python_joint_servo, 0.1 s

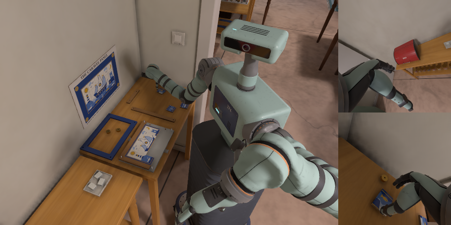R joints 9 22 62 82 10 -120 117, 145 -693 51, 1 0 -100, -80 -60 -1, 60, tips 13 3 105, 17 76 106, 4 76 105. L joints -12 114 53 95 140 -105 55, 378 413 575, 0 0 -100, -100 0 0, 81, tips 13 10 103, 18 -89 104, 3 -90 105. Torso joints 333. Base. Camera 511 601 1092, -23 -68 -70, -95 31 0
right.servo_j([0.152, 0.392, 1.078, 1.423, 0.170, -2.095, 2.043])
right.gripper.move(0.060)
right.move_thumb(0.013, 0.003, 0.105)
right.move_index(0.017, 0.076, 0.106)
right.move_middle(0.004, 0.076, 0.105)
left.servo_j([-0.218, 1.993, 0.933, 1.664, 2.449, -1.836, 0.957])
left.gripper.move(0.081)
left.move_thumb(0.013, 0.010, 0.103)
left.move_index(0.018, -0.089, 0.104)
left.move_middle(0.003, -0.090, 0.105)
torso.move(0.333)
base.move(0.000, 0.000, 0.000)

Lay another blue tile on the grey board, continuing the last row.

right.servo_j([0.149, 0.391, 1.068, 1.404, 0.161, -2.074, 2.049])
right.move_middle(0.004, 0.075, 0.106)
